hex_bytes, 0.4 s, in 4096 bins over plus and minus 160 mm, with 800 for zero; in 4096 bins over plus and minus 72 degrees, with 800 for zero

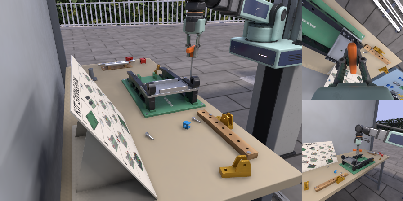R 163 220 912, -1 100 -2, 84 0 -54, 16. Base. Camera 1237, -1 43 91, 100 3 0

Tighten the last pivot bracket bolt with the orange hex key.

7EC7DA7FC7E480230AFFF800800800
